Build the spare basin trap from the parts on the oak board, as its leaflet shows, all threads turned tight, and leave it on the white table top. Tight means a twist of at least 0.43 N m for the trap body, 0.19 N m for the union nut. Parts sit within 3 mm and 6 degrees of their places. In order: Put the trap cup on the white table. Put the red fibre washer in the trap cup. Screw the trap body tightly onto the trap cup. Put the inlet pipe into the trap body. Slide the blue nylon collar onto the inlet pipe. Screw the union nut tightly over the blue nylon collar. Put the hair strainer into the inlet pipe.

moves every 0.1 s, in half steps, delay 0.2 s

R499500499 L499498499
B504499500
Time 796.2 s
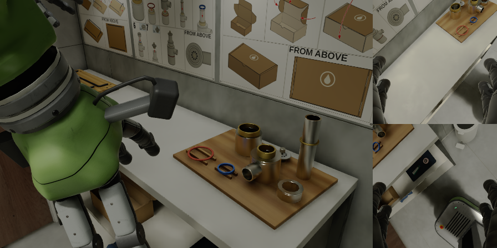C527 R487553312529590531509530405126t518426647i518574647m482574647r482426647e398526296 L429521440570571510492522403126t518574647i518426647m482426647r482574647e356512372

B513495500
B524491500
R507502504 B535487500
B544483500
L513506507 B548481500
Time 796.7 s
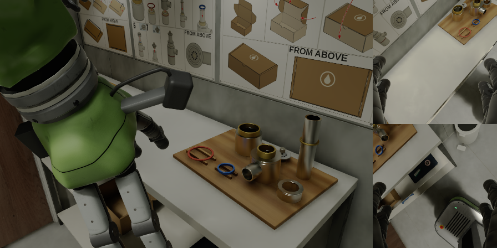C527 R493553317530590531509530405126t518426647i518574647m482574647r482426647e405526303 L435519445570570510492522403126t518574647i518426647m482426647r482574647e364512379

B549482500
B546483500
B540485500
R491496492 B531488500
B520493500
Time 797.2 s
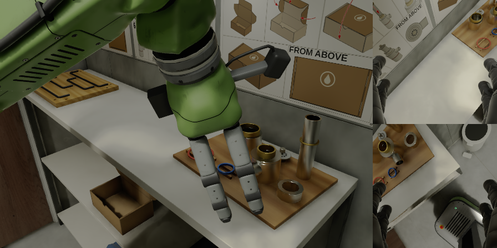C527 R516554337529591531509529405126t518426647i518574647m482574647r482426647e426526321 L459521465570571509491521403126t518574647i518426647m482426647r482574647e385512396

B508497500
hold
hold
hold
hold
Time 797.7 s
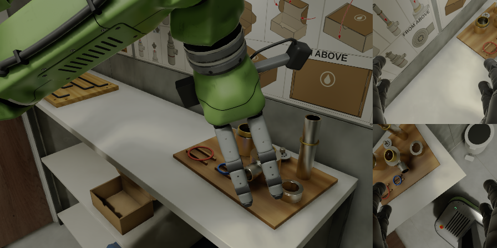C527 R519553339529590531509530405126t518426647i518574647m482574647r482426647e430525325 L461520467570571510491522403126t518574647i518426647m482426647r482574647e389512399

hold
hold
hold
hold
hold
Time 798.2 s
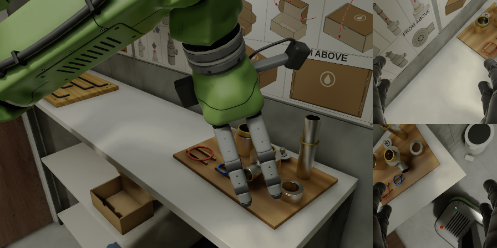C527 R520554340529591531509530405126t518426647i518574647m482574647r482426647e430526324 L462521468570571509491521403126t518574647i518426647m482426647r482574647e389512400

R499496504500498500500t500502500i500498500m500498500r500502500 L500506494499502499500t500498500i500502500m500502500r500498500
R503496514499494499500t500506502i500492503m500492503r500508503 L504516496496504496500t500494502i500509503m500509503r500491503
R507500527497488497500t500502500i500498500m500498500r500502500 L511532494494508492500t500498500i500502500m500502500r500498500
R510502541496484496500t500505501i500493502m500493502r500507502 L514546491494512489500t500496501i500506502m500506502r500494502
R512504548496482496500t500515503i500477504m500477504r500523504 L514552488491512486500t500486503i500521504m500521504r500479504
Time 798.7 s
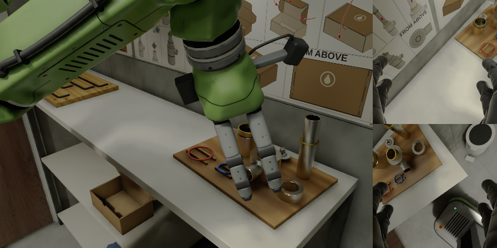C527 R520553343528591531514528405123t518430648i518569648m482569648r482431648e432526322 L463524467572569505489519402123t518570648i518431648m482431648r482569648e389513400

R512506551496480496500t500502500i500499499m500499499r500501499 L511554486491510483500t500497499i500502499m500502499r500498499
R512510554494478494500t500500498i500503497m500503497r500497497e539518480 L508552486491508480500t500500498i500498497m500498497r500502497e493512493
R512510554494478494500t500496497i500508496m500508496r500492496e542520488 L507552487491506480500t500503497i500493496m500493496r500507496
R512510554496480496500t500501499i500502498m500502498r500498498e524508495 L506552489493504482500t500498499i500499498m500499498r500501498e493530493
R512508554496480496500t500505499i500497499m500497499r500503499 L503550491493502482500t500495500i500503500m500503500r500497500
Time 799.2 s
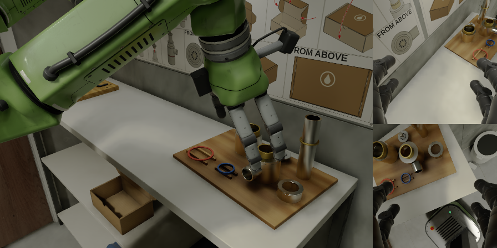C527 R524556358526591531533522408114t518435647i518564647m482564647r482436647e441530315 L467539463582556493482513402114t518566647i518436647m482436647r482564647e386518398

R512510554496478496500t500505500i500496500m500496500r500504500 L501550493493498482500t500495500i500505500m500505500r500495500
R512510554497478494500t500505500i500496500m500496500r500504500 L498552493493496482500t500493501i500508502m500508502r500492502
R511510552497478494500i500495500m500495500r500504500 L496552493494494483500t500483501i500524502m500524502r500476502
R511510552496478496500r500504500e543516519 L494552494494492483500t500499500i500502500m500502500r500498500e494510492
R513512552496478496500t500501500i500496500m500496500r500504500e526512514 L490552496496490485500t500502499i500499498m500499498r500501498e491518486
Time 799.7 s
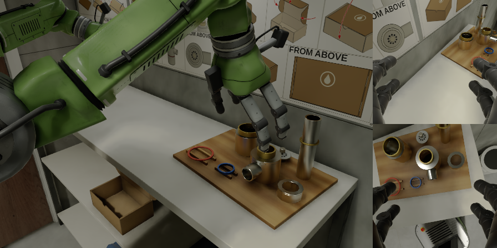C527 R528559373524592531552515416103t518441647i518560647m482560647r482440647e452531317 L467553462591541491486509401093t518555647i518445648m482445648r482555648e384525395

R512512554497480497500t500502500i500495500m500495500r500505500 L487554496494488486500t500503499i500496498m500496498r500504498
R512510554497480497500t500503500 L486556497496486487500
R512512554497478494500t500503500i500496500m500496500r500504500 L483558497496486487500t500495500i500504500m500504500r500496500
R511514552497478494500t500503500 L480560497496484490500t500490500i500512500m500512500r500488500
R511514552497478494500t500503500i500496500m500496500r500505500e533508529 L476562496496480493500t500484500i500521499m500521499r500479499e496506490
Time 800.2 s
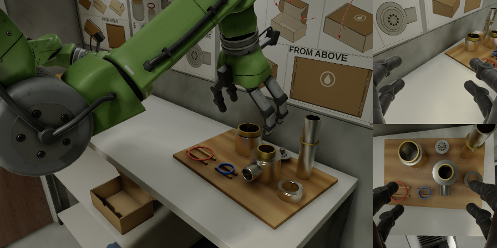C527 R532563389521593532568509428093t518444647i518553647m482553647r482446647e463532323 L464568461596528499498505400089t518553647i518448647m482448647r482552647e382530391

R512514554497478494500t500503500i500495500m500495500r500505500 L470570493494478494500t500499500i500502500m500502500r500498500
R513514555497478494500t500504500i500496500m500496500 L469574492496478496500t500505500i500493500m500493500r500507500
R515518562497474494500t500504500 L474556492497482497500i500488500m500488500r500512500
R515522565497472494500t500504500 L483534495497488500500
R511520549497478494500t500504500i500491500m500491500r500509500 L491516497
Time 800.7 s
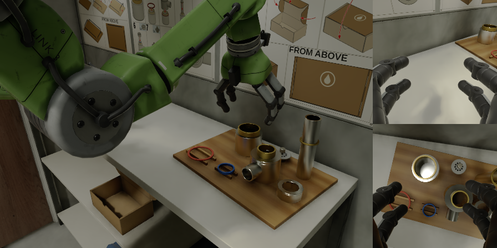C527 R535567405518593532583503444083t518449647i518548647m482548647r482452647e472533333 L457586461596524516516501401080t518549647i518453647m482453647r482547647e380532387

R506514528499488496500t500511500i500481499m500481499r500519499 L496504499500498500500
R502506510501494499500t500501500i500498500m500498500r500502500
R500500500t500498500i500507500m500507500r500493500
hold
R499498499
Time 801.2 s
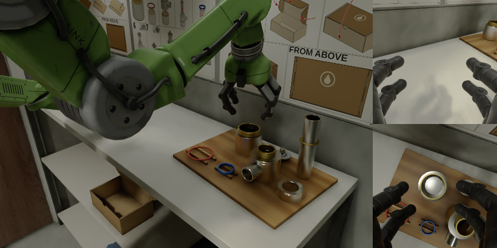C527 R537571413517593533589500454071t518455647i518541647m482541647r482459647e476532337 L456589461595524518519500402083t518550647i518451647m482451647r482549647e379533386

hold
hold
R496502496
R491508492
R491520492
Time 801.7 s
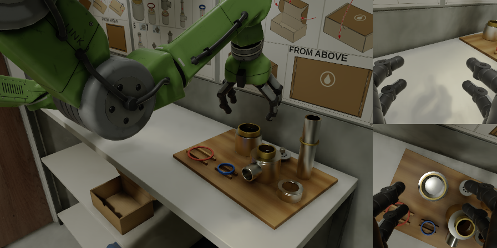C527 R537571413517593533589500454079t518453647i518548647m482548647r482452647e475532337 L456589461595524518518500402083t518550647i518451647m482451647r482549647e379533386

R494532497
R497542503
R502546507
R504546513500500500500
R506544514
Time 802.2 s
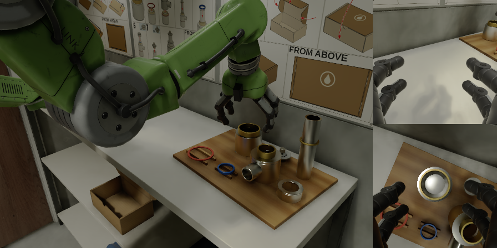C527 R536581413517593533589500454079t518453647i518548647m482548647r482452647e474534336 L456588461595524518518500402083t518550647i518451647m482451647r482549647e379533386

R506540511
R504534510
R503524506
R500514503t500503500i500497500m500497500r500503500
R501506501t500505500i500495500m500495500r500505500
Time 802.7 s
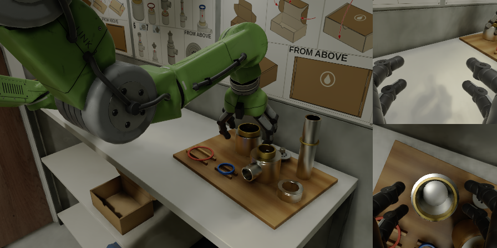C527 R538592416517593532589500454079t518453647i518548647m482548647r482452647e476534338 L456588461595524518518500402083t518550647i518451647m482451647r482549647e379533386

R500500500500502500500
Rt500503500i500495500m500495500r500505500
R499498499500498500500t500504500i500495500m500495500r500505500
Rt500504500i500495500m500495500r500505500
Rt500504500i500495500m500495500r500505500
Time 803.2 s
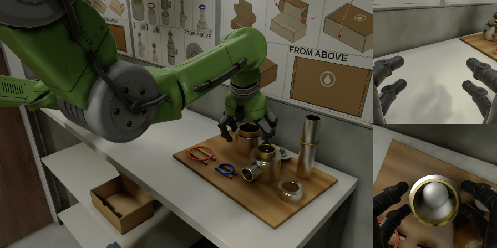C527 R538593417516593532589500454068t518458647i518542647m482542647r482458647e476534339 L456588461595524518518500402083t518550647i518451647m482451647r482549647e379533386

Rt500505500i500495500m500495500r500505500
Rt500505500i500495500m500495500r500505500
Rt500505500i500495500m500495500r500505500
Rt500505500i500495500m500495500r500505500
Rt500503499i500495499m500495499r500505499
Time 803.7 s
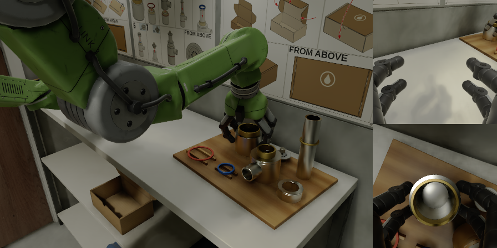C527 R538593417516593532589500455054t518466647i518535647m482535647r482465647e476534339 L456588461595524518518500402083t518550647i518451647m482451647r482549647e379533386

Rt500510498i500485497m500485497r500515497
Rt500517496i500476494m500476494r500524494
Rt500518495i500474493m500474493r500526493
Rt500518495r500526493
hold
R499496499
Rm500474493
R499496499
hold
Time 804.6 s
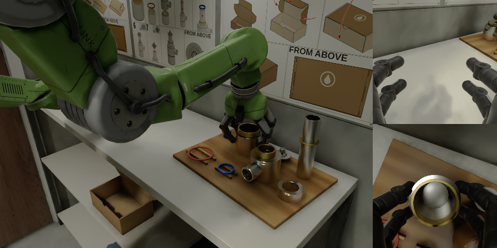C527 R538593417516593532589500455050t519467646i518534646m482534646r482466646e476534339 L456588461595524518518500402083t518550647i518451647m482451647r482549647e379533386

hold
R499494499
R499490499
R493484502
R483480509
R461480526500498500500
R434484542500496500500 L499498499
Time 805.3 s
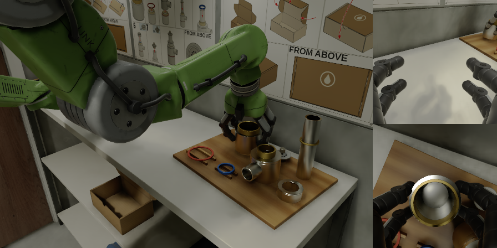C527 R537590417516593532589500455050t519467646i518534646m482534646r482466646e476534339 L456588461595524518518500402083t518550647i518451647m482451647r482549647e379533386

R420488553500494500500
R416490558500494500500
R412492559500494500500
R412494559500494500500
R412496559501494501500
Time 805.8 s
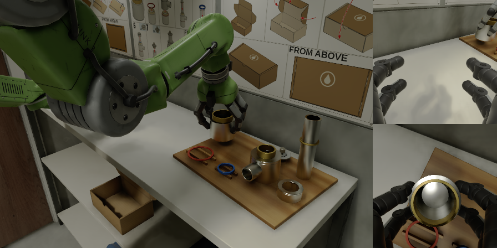C527 R518587431515593533591500458050t519467646i518534646m482534646r482467646e472533343 L456588461595524518519500402083t518550647i518451647m482451647r482549647e379533386

R413498558501494501500
R419502555501494501500
R427504549501494501500
R448506533
R469506517501498501500
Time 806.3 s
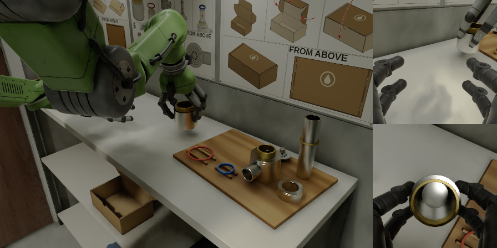C527 R495588447514593533593500463050t519467646i518534646m482534646r482467646e468531352 L456588461595524518519500402083t518550647i518451647m482451647r482549647e379533386

R486504506
hold
hold
hold
hold
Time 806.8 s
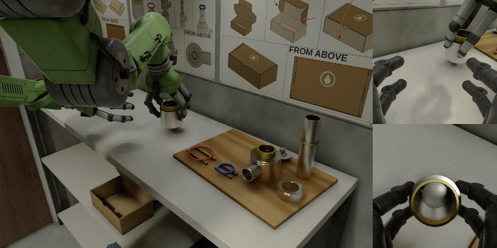C527 R489589451513593534593500464050t519467646i518534646m482534646r482467646e467530354 L456588461595524518518500402083t518550647i518451647m482451647r482549647e379533386

hold
R500500497
R500502497
R500506497
R500508497
R500512497
